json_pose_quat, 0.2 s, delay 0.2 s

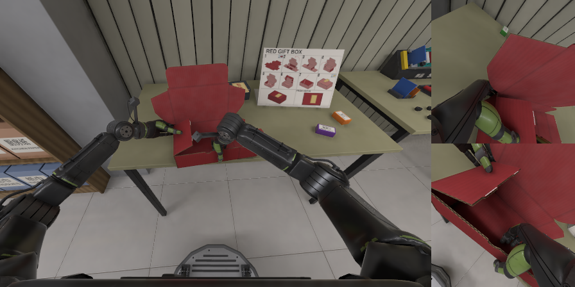R 490 -9 805, -23 -5 -97, 94 27 -23, 43, tips 15 22 124, 21 76 125, 4 85 124, -12 84 121, -27 85 110. L 589 163 866, 12 -92 -37, -85 -29 45, 96, tips 17 8 123, 21 -106 124, 4 -106 125, -13 -106 121, -28 -104 102. Base. Head 0 49. Camera 99 3 1332, 66 0 -75, 0 -100 0
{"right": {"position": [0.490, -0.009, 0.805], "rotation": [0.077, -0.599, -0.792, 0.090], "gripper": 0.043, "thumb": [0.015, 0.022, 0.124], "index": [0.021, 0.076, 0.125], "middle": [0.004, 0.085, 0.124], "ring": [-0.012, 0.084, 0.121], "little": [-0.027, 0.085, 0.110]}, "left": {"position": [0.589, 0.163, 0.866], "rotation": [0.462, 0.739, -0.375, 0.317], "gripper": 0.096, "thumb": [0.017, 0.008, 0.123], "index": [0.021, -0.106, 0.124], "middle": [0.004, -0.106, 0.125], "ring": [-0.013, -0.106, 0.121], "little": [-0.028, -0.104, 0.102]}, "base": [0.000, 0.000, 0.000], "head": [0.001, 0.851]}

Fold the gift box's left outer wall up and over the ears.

{"right": {"position": [0.488, -0.010, 0.792], "rotation": [0.081, -0.601, -0.788, 0.100], "gripper": 0.023, "thumb": [0.015, 0.028, 0.123], "index": [0.021, 0.067, 0.124], "middle": [0.004, 0.072, 0.125], "ring": [-0.012, 0.069, 0.121], "little": [-0.027, 0.071, 0.109]}, "left": {"position": [0.579, 0.154, 0.854], "rotation": [0.366, 0.740, -0.394, 0.405], "thumb": [0.016, 0.008, 0.123], "index": [0.021, -0.105, 0.124], "ring": [-0.012, -0.106, 0.122]}, "head": [0.003, 0.851]}
